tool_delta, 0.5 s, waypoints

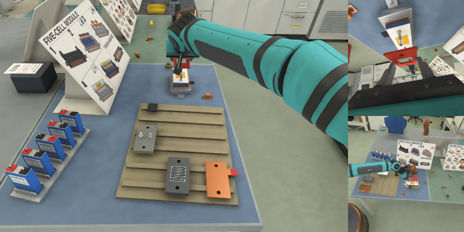R 37 410 812, -1 70 72, -100 1 -2, 57. Base. Camera 541, 1 65 76, 100 -2 0

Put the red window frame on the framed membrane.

R505499524499499500494 B500500500
